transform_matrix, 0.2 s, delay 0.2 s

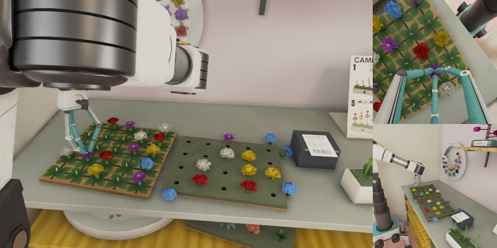R 463 44 59, -9 -9 -99, -33 94 -6, 9, tips 0 -11 199, 8 4 198, -11 6 200. Base. Camera -250 -329 604, 85 7 -52, 9 -100 1
matrix: -0.939 -0.331 -0.094 0.463 -0.323 0.942 -0.094 0.044 0.120 -0.058 -0.991 0.059; gripper: 0.009; thumb: 0.000 -0.011 0.199; index: 0.008 0.004 0.198; middle: -0.011 0.006 0.200
base: 0.000 0.000 0.000

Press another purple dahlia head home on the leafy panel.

matrix: -0.945 -0.328 0.003 0.457 -0.328 0.945 -0.005 0.024 -0.002 -0.006 -1.000 0.084; gripper: 0.063; thumb: 0.000 -0.036 0.200; index: 0.040 0.024 0.200; middle: -0.028 0.016 0.200
